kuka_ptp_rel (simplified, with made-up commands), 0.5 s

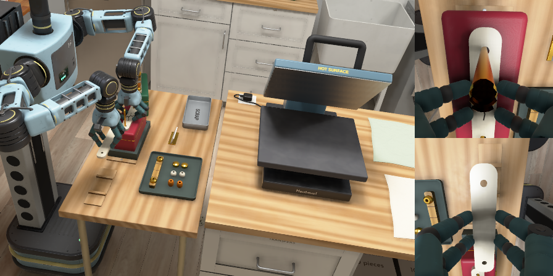R joints 107 75 -97 135 -80 94 60, 345 -247 170, 0 0 -100, -100 0 0, 25, tips 18 -20 131, 19 21 131, -19 21 131, -19 -20 130. L joints 100 13 -100 106 -83 80 92, 361 -32 110, 0 0 -100, 100 0 0, 25, tips 19 21 109, 19 -20 108, -19 -20 109, -19 20 108. Torso joints 653. Base. Camera 736 -1334 1090, -4 79 -61, 99 12 9

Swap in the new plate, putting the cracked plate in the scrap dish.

R: GRIP(9.7)
L: PTP_REL {A1 1.27, A2 0.38, A3 1.50, A4 0.19, A5 1.64, A6 1.44, A7 -0.20}
L: GRIP(17.2)
L: SET_thumb({thumb_x 0.0, thumb_y -1.0, thumb_z -0.4})
L: SET_index({index_x 0.0, index_y 2.0, index_z 0.1})
L: SET_ring({ring_x 0.0, ring_y -1.5, ring_z -0.2})
